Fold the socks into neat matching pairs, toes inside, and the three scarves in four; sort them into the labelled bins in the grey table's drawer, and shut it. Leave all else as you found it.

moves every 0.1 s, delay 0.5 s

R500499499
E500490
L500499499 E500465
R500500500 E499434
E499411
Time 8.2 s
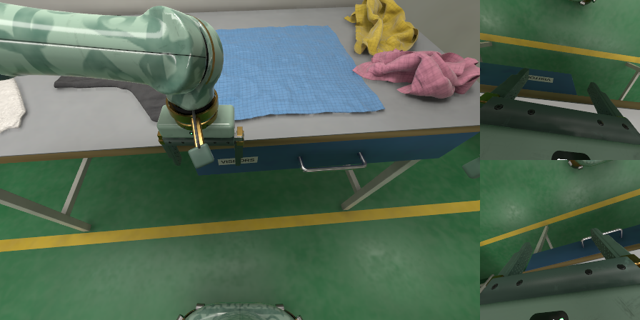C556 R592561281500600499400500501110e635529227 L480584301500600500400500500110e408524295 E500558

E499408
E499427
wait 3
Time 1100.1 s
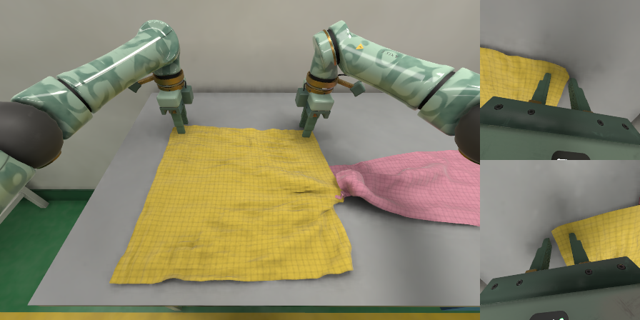C547 R542591357501600500499500400034e581539295 L454591361500600500500500600034e421543297 E500548

hold
L500502499
hold
R500503499500500501497 L500502500500500500497
hold
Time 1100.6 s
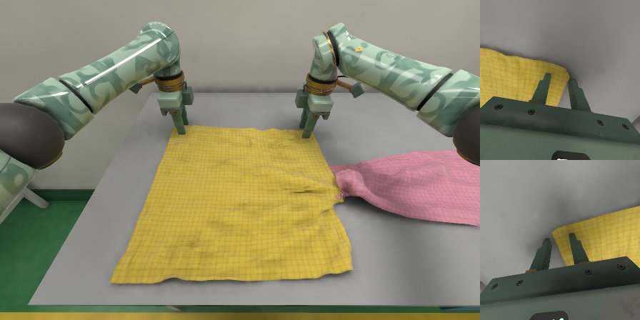C547 R543592357501600500499500400034e581540295 L454592362500600500500500600034e421544297 E500548

R500502500500500500495 L500502500500500500493
hold
R499503501
hold
R500503500501500500496 L499502500501500500494
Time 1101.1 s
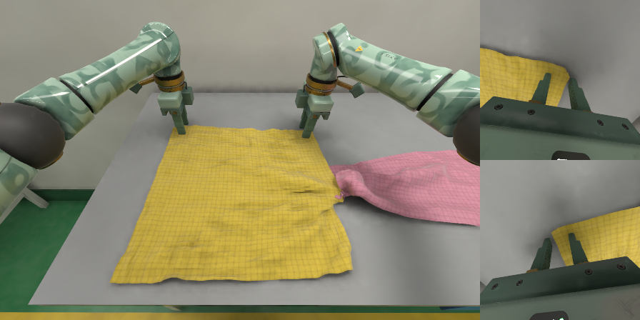C547 R543592357500600500499500400031e581540295 L454592362500600500500500600030e422544298 E500548

hold
L499502501500500500500
L499503501
R500502501500500500494 L500503501500500500497
R500503501 L499502501
hold
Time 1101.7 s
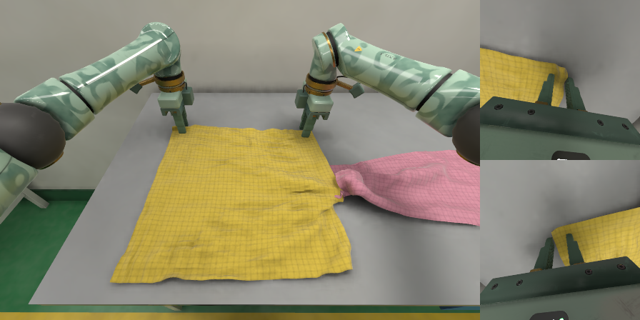C547 R543592357501600500499500400024e581540295 L454592361500600500500500600021e421544298 E500548

hold
R500503501500500500497 L500502501501500500496
hold
L499503500
hold
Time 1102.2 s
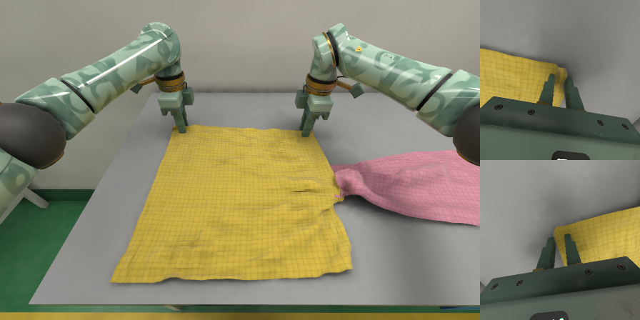C547 R543592357501600500499500400019e581540295 L454592361500600500500500600019e422544298 E500548

R500503501501499500495 L499503501500500500497
hold
L500502501
hold
hold
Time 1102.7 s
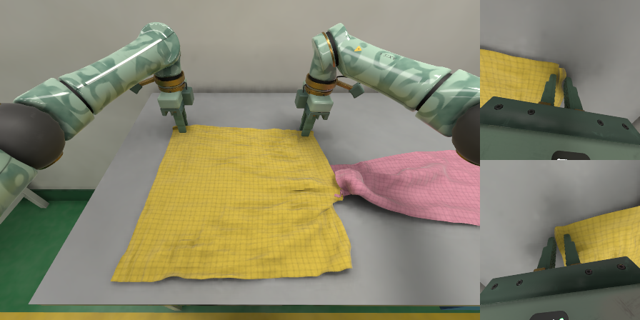C547 R542592357501600499499499400016e580540296 L454592361500600500500500600015e421544298 E500548

hold
R500504501500500500494 L499502501500500500494
R500504501500500500494 L499502501500500500494
hold
L500502501501499500495
hold
L500502500500500500500
